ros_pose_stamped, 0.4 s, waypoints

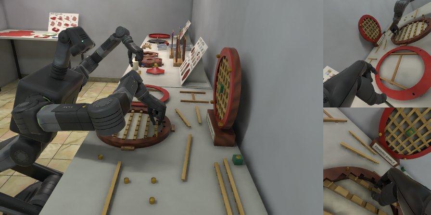R 562 -25 32, 5 -6 -100, 100 -3 5, 2, tips 15 33 124, 16 55 126, 7 45 62, -10 43 56, -21 40 53. L 402 478 153, 13 -12 -98, -75 64 -18, 41, tips 15 -8 124, 15 -85 126, 6 -44 74, -10 -40 66, -21 -39 60. Base. Camera 593 -975 547, -1 91 -42, 100 3 4
right_pose: {position: {x: 0.5617, y: -0.0246, z: 0.0320}, orientation: {x: 0.717, y: 0.696, z: -0.004, w: 0.040}}
right_gripper: {position: 0.0020}
right_thumb: {thumb_x: 0.0154, thumb_y: 0.0332, thumb_z: 0.1243}
right_index: {index_x: 0.0161, index_y: 0.0552, index_z: 0.1258}
right_middle: {middle_x: 0.0066, middle_y: 0.0453, middle_z: 0.0624}
right_ring: {ring_x: -0.0101, ring_y: 0.0427, ring_z: 0.0562}
right_little: {little_x: -0.0211, little_y: 0.0400, little_z: 0.0525}
left_pose: {position: {x: 0.4017, y: 0.4778, z: 0.1531}, orientation: {x: -0.418, y: 0.904, z: -0.081, w: 0.035}}
left_gripper: {position: 0.0406}
left_thumb: {thumb_x: 0.0154, thumb_y: -0.0085, thumb_z: 0.1244}
left_index: {index_x: 0.0149, index_y: -0.0846, index_z: 0.1258}
left_middle: {middle_x: 0.0062, middle_y: -0.0437, middle_z: 0.0741}
left_ring: {ring_x: -0.0099, ring_y: -0.0401, ring_z: 0.0660}
left_little: {little_x: -0.0210, little_y: -0.0388, little_z: 0.0596}
base: {forward: 0.0000, left: 0.0000, turn_left: 0.000}

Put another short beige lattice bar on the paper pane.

right_pose: {position: {x: 0.5614, y: -0.0241, z: 0.0400}, orientation: {x: 0.717, y: 0.696, z: -0.004, w: 0.040}}
right_gripper: {position: 0.0000}
right_thumb: {thumb_x: 0.0170, thumb_y: 0.0441, thumb_z: 0.1213}
right_index: {index_x: 0.0181, index_y: 0.0451, index_z: 0.1226}
right_middle: {middle_x: 0.0066, middle_y: 0.0453, middle_z: 0.0623}
right_ring: {ring_x: -0.0106, ring_y: 0.0422, ring_z: 0.0563}
right_little: {little_x: -0.0209, little_y: 0.0407, little_z: 0.0524}
left_pose: {position: {x: 0.4019, y: 0.4778, z: 0.1530}, orientation: {x: -0.418, y: 0.904, z: -0.080, w: 0.036}}
left_thumb: {thumb_x: 0.0148, thumb_y: -0.0085, thumb_z: 0.1246}
left_index: {index_x: 0.0143, index_y: -0.0841, index_z: 0.1258}
left_middle: {middle_x: 0.0062, middle_y: -0.0438, middle_z: 0.0741}
left_ring: {ring_x: -0.0108, ring_y: -0.0401, ring_z: 0.0660}
left_little: {little_x: -0.0215, little_y: -0.0389, little_z: 0.0589}
